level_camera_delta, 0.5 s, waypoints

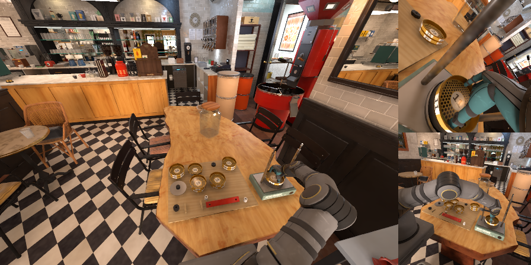R 456 688 540, 3 100 1, -5 -1 100, 51, tips 7 -5 104, 15 81 106, 5 37 63. Base. Camera 788, 0 56 83, 100 0 0

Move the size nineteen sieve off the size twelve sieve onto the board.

R501475487500500500491t506510501i498490500m500500500 B500500500
